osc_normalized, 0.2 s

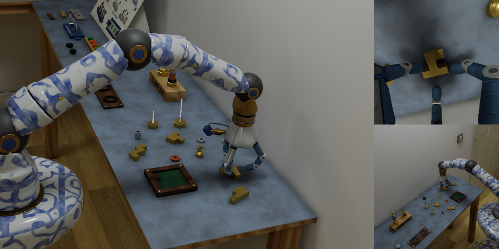R 649 116 19, 0 1 -100, 68 74 1, 50, tips 0 -34 135, 28 16 134, -28 16 134. Base. Camera 194 -1118 881, 21 85 -49, 98 -19 8

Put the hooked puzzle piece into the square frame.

[0.004, 0.000, -0.046, 0.000, 0.000, 0.000, 0.39, 0.000, 0.013, -0.012, -0.013, -0.001, -0.001, 0.013, -0.001, -0.001, 0.000, 0.000, 0.000]
